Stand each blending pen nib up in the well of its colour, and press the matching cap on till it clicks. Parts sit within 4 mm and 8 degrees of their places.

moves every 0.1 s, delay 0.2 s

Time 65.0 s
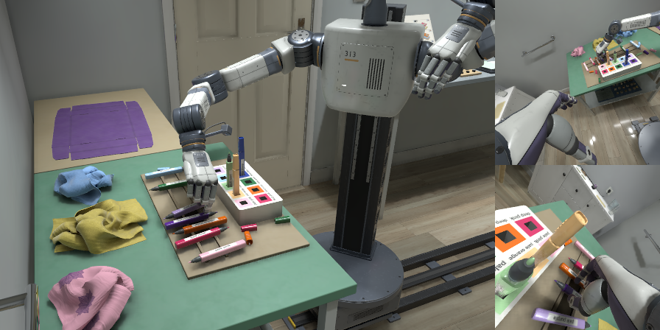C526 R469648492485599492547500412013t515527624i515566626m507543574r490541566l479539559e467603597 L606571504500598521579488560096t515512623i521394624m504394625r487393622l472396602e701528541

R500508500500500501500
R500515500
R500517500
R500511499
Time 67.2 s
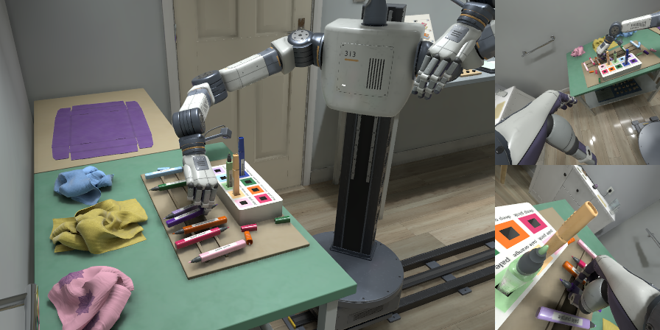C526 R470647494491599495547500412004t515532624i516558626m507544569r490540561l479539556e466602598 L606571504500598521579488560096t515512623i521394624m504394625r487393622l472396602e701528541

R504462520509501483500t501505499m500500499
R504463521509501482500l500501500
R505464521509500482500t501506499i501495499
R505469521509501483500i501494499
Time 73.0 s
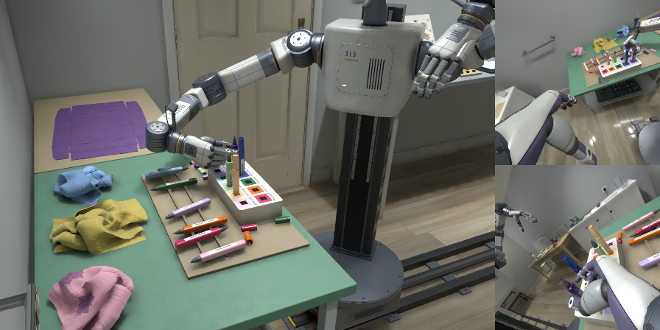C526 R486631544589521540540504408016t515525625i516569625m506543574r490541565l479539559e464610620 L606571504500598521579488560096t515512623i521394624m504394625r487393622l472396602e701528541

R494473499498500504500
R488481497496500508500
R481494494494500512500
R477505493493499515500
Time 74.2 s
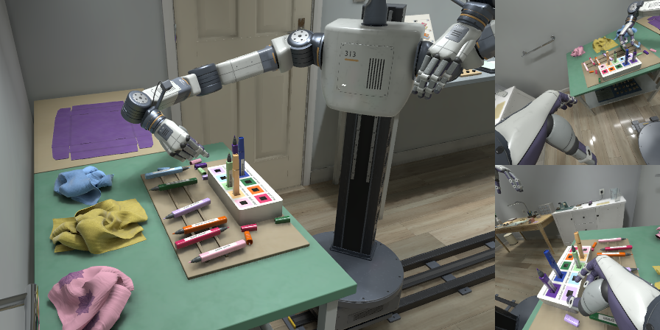C526 R463633537564571530540502408016t515525625i516569625m506543574r490540566l479539559e461600613 L606571504500598521579488560096t515512623i521394624m504394625r487393622l472396602e701528541

R476514494492500517500
R476514494492500517500
R476515493492499517500
R476515494492499517500
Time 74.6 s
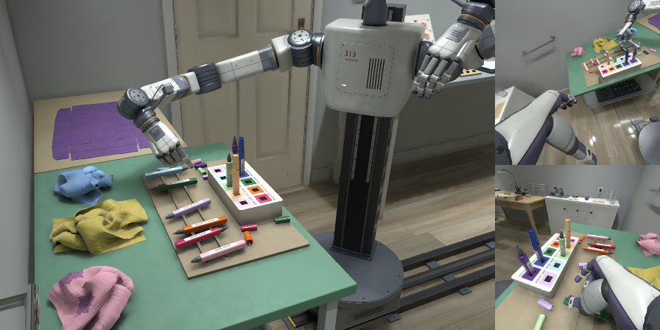C526 R452639534544587520540501408016t515525625i516569625m506543574r490540566l479539559e461599613 L606571504500598521579488560096t515512623i521394624m504394625r487393622l472396602e701528541

R477515494492500517500
R480514495493500515500
R484513496494500512500
R490510497496500507500
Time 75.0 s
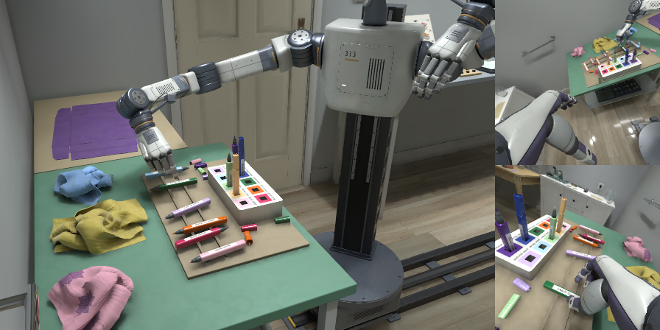C526 R442646531522597510541500409016t515525625i516569625m506543574r490540566l479539559e461600615 L606571504500598521579488560096t515512623i521394624m504394625r487393622l472396602e701528541

R495505499
R499501499500500501500
hold
hold
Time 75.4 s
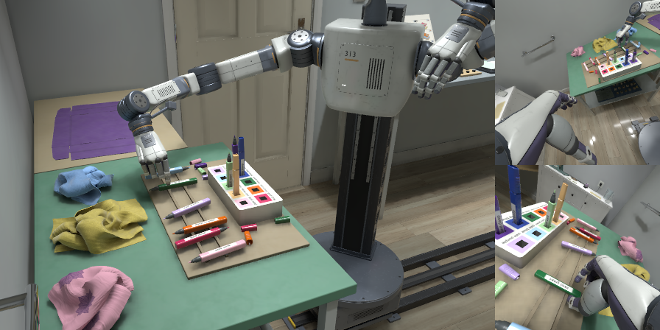C526 R438648530516598507541500409016t515525625i516569625m506543574r490540566l479539559e461600616 L606571504500598521579488560096t515512623i521394624m504394625r487393622l472396602e701528541

R500507501t500507499i499497500
R500514501499500500500
R500516500i500496500
R500511499t500504500i500496500
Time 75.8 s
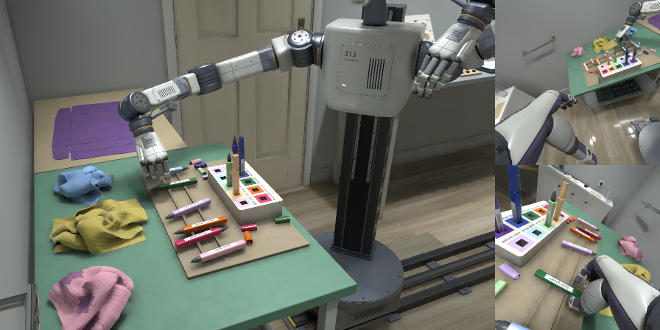C526 R439650530516598507541500409012t515528624i515568625m506543574r490540566l479539559e461600616 L606571504500598521579488560096t515512623i521394624m504394625r487393622l472396602e701528541

R500506500i500496500
Rt500503500i500496500
Rt500503500i501496500
Rt500504500i501495500
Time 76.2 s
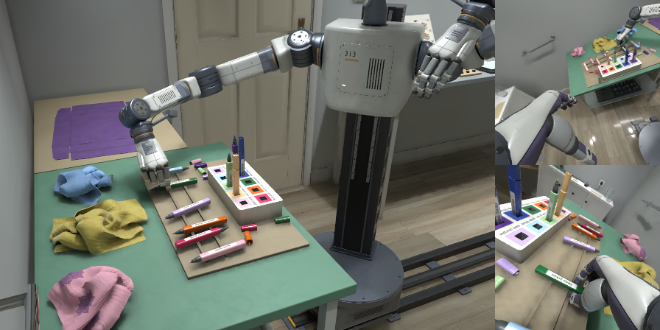C526 R439654530516599506541499409005t515533624i515563625m506543574r490540566l479539559e462603616 L606571504500598521579488560096t515512623i521394624m504394625r487393622l472396602e701528541

Rt500502499i500497499
R501498500t501506498i501494498m500500497r500500497l500501498
R504489500499499502500l501500497
R507478499498500505500t501508498i501493498m500500497r500500497l501500497e495488515
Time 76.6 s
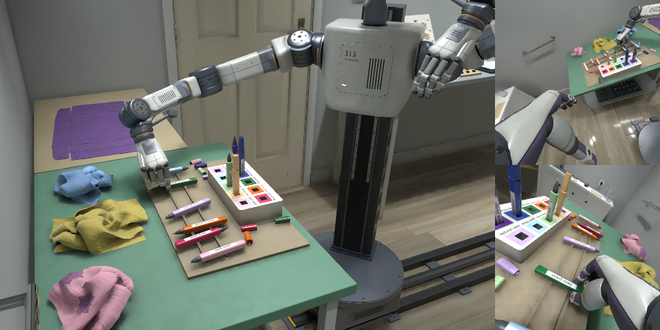C526 R439654530516599507541499409004t515534624i516561625m506544574r490540565l479539559e462603616 L606571504500598521579488560096t515512623i521394624m504394625r487393622l472396602e701528541

R514467499496500509500m500500497r500500497l501501498
R522461499494500513500m500500497r500500497l500500498
R527462499493500516500m500500497l500500498
R528466498492500517500m500500497r500501497l500500498
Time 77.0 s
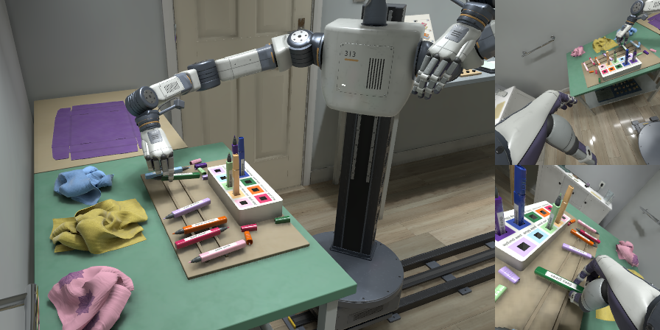C526 R444642530504600501541500409003t515535624i516561625m506544570r490540561l479540556e459597625 L606571504500598521579488560096t515512623i521394624m504394625r487393622l472396602e701528541

R529470498492500517500
R529471498492500517500m500500497l500501498
R530472498492500517500
R529473498492500517500m500501498r500501499l500501499
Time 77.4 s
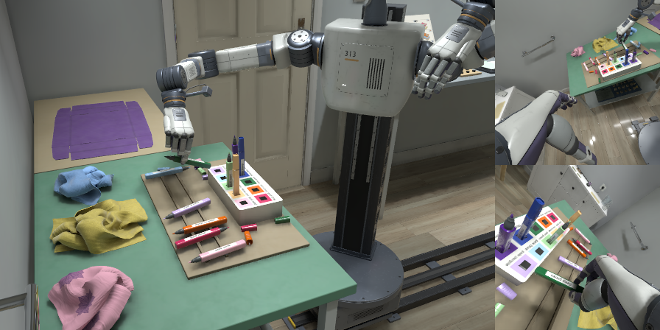C526 R454629528479597491541500409003t515535624i516561625m506544567r490541559l478540553e459591634 L606571504500598521579488560096t515512623i521394624m504394625r487393622l472396602e701528541

R529474498492500518500
R528474498492500518500
R528474498492500517500
R528474498492500517500
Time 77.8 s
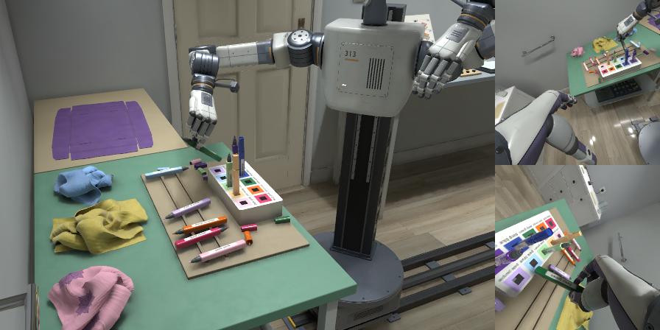C526 R465618527455587480541500409003t515535624i516561625m507545565r490542558l478541552e458589637 L606571504500598521579488560096t515512623i521394624m504394625r487393622l472396602e701528541

R528475498492500518500
R528478497493500518500
R527484497493500518500
R527491497493500518500e501508476
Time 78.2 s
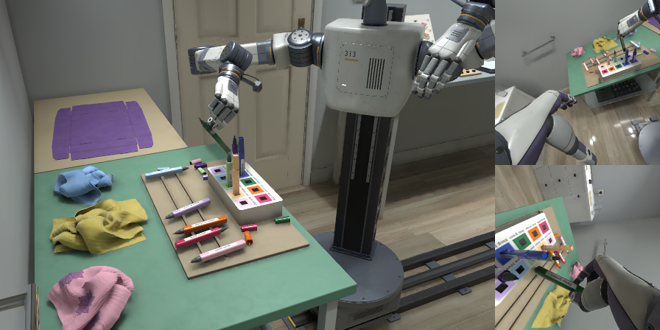C526 R476607526435570471541500409003t515535624i516561625m507545565r490542558l478541552e458590632 L606571504500598521579488560096t515512623i521394624m504394625r487393622l472396602e701528541

R527500497492500518500e502512477
R527507497492500517500
R527517497492500517500
R526526497492501518500
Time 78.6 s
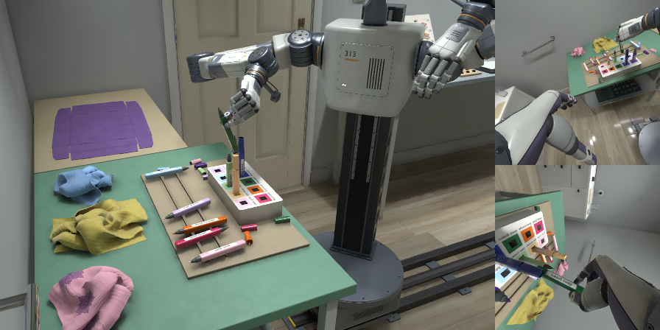C526 R487605525420548464541500409003t515535624i516561625m507545565r490542558l478541552e459595622 L606571504500598521579488560096t515512623i521394624m504394625r487393622l472396602e701528541

R525533497492501517500
R523535498493500516500
R517532499495500512500
R510526499497500507500
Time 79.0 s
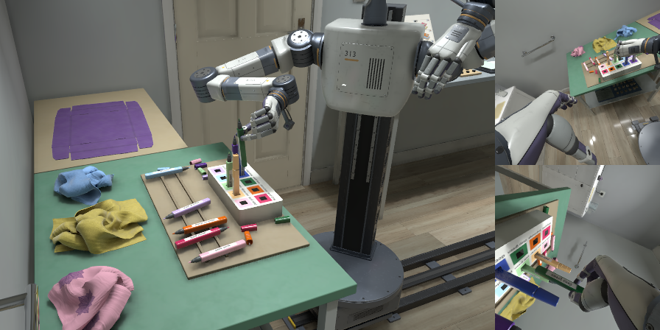C526 R497616523411525461540500408003t515535624i516561625m507545565r490542558l478541552e464609614 L606571504500598521579488560096t515512623i521394624m504394625r487393622l472396602e701528541

R504515499498500503500e503507499
R501506500
hold
hold
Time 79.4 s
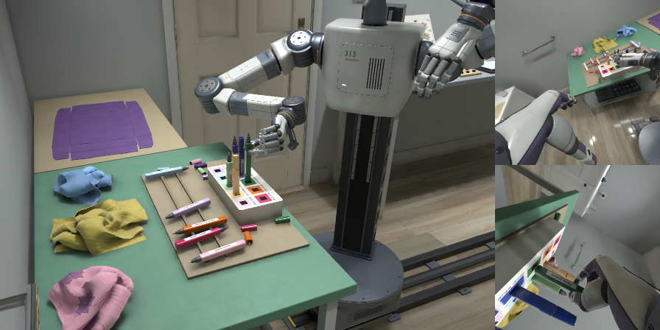C526 R499623523410517460540499408003t515535624i516561625m507545565r490542558l478541552e467614613 L606571504500598521579488560096t515512623i521394624m504394625r487393622l472396602e701528541

hold
hold
hold
R499499499
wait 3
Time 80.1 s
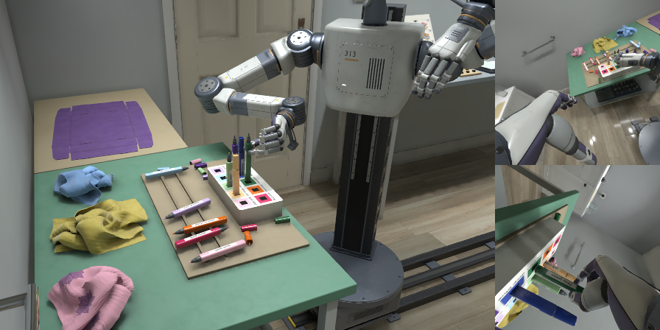C526 R499623523410517460540500408003t515535624i516561625m507545565r490542558l478541552e467613613 L606571504500598521579488560096t515512623i521394624m504394625r487393622l472396602e701528541

R500501501500500499500
R500502501500500497500
R500505501
R500507500
R500506500
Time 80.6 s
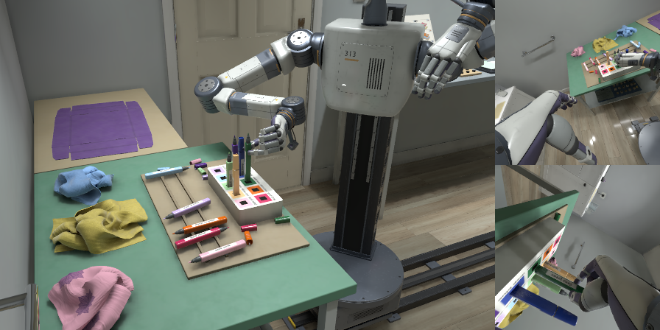C526 R499624523410520460540499408003t515535624i516561625m507545565r490542558l478541552e467614613 L606571504500598521579488560096t515512623i521394624m504394625r487393622l472396602e701528541

hold
hold
hold
R500511500
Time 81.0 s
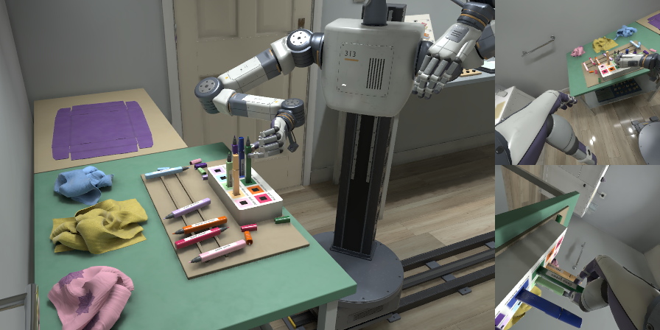C526 R499626523410520460540498408003t515535624i516561625m507545565r490542558l478541552e467614614 L606571504500598521579488560096t515512623i521394624m504394625r487393622l472396602e701528541

R500521500
R500523500
R500517500
R500509500
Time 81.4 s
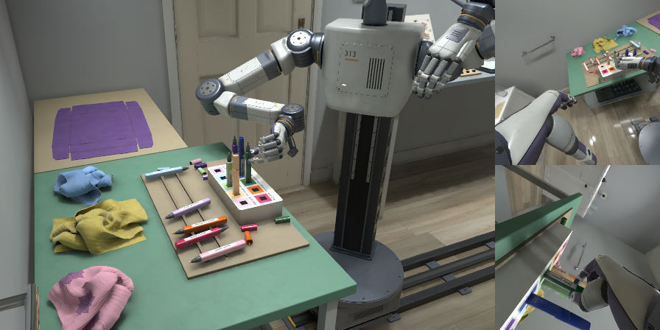C526 R499632523410520460540499408003t515535624i516561625m507545565r490542558l478541552e468617615 L606571504500598521579488560096t515512623i521394624m504394625r487393622l472396602e701528541

hold
R500500500
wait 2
Rt500504499i500497499
R500501500t500501500i500499500
Rt500498500i500502500
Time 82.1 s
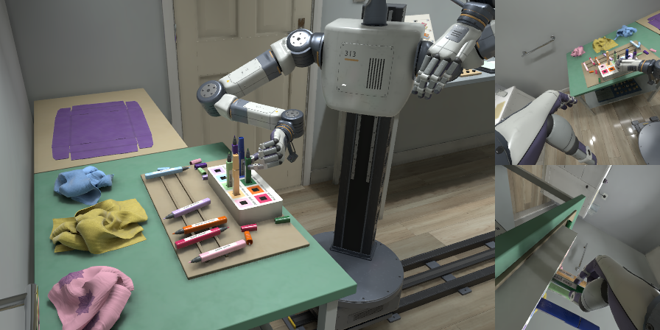C526 R499634523410520460540498408004t515535624i516561625m507545565r490542558l478541552e468618615 L606571504500598521579488560096t515512623i521394624m504394625r487393622l472396602e701528541

Rt500496500i500504500
Rt500492500i500507500m500500502r500500502l500500502
Rt500492500m500498504r500499504l500500503
Rt500495500i500502500m500499503l500499503
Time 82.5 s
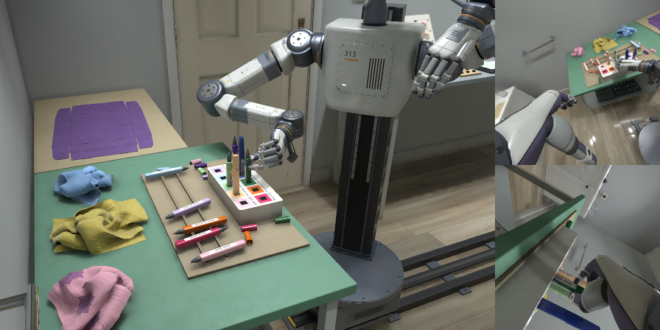C526 R499635523410520460540499408010t515530624i515566625m507545565r490542558l478541553e468618615 L606571504500598521579488560096t515512623i521394624m504394625r487393622l472396602e701528541

Rm500499506r500500504l500500503
Rm500500506r500501503
R500499500r500500502l500500502
R500491500r500500502
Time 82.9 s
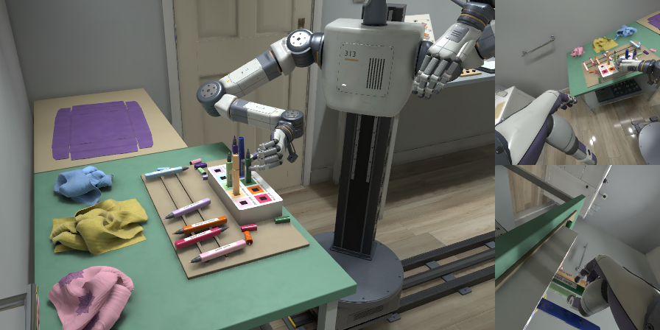C526 R499635523410520460540499408015t515525624i515568625m507543572r490541563l478541557e468618615 L606571504500598521579488560096t515512623i521394624m504394625r487393622l472396602e701528541

R500477500
R500462500r500499501l501500501e494485491
R500452500r500499501e493480487
R500446500e494478485
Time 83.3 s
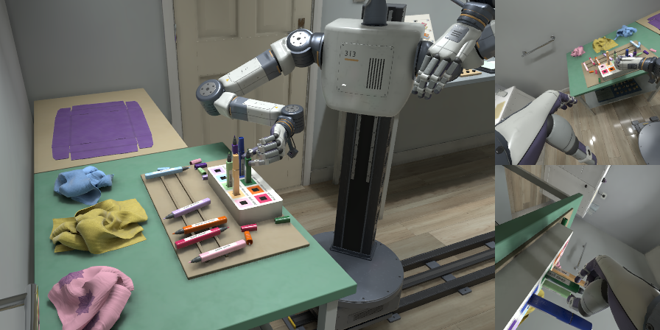C526 R499626523410520460540498408015t515525624i515568625m507543574r490541565l478540558e467615614 L606571504500598521579488560096t515512623i521394624m504394625r487393622l472396602e701528541

R500445500l500499501e495479485
R500449500e496480485
R500456500e497481485
R500469500
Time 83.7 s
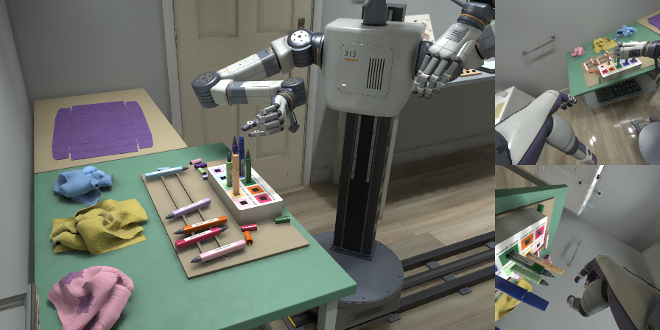C526 R499604523410520460540498409015t515525624i515568625m507543574r490540566l478540559e464606608 L606571504500598521579488560096t515512623i521394624m504394625r487393622l472396602e701528541

R500485500
R500496500
hold
hold
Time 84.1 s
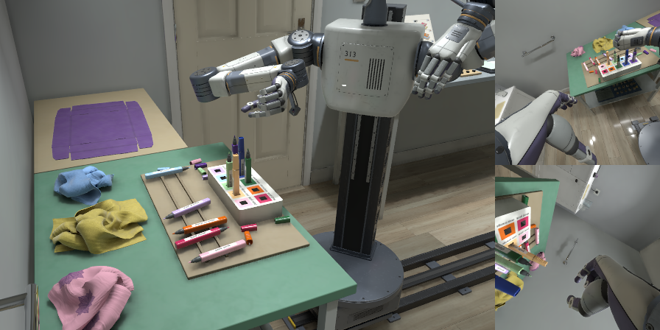C526 R499596523410520460540498408015t515525624i515568625m507543574r490540566l478539559e464602605 L606571504500598521579488560096t515512623i521394624m504394625r487393622l472396602e701528541

hold
hold
R500501500
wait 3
B500500503
B500500512
B500500525
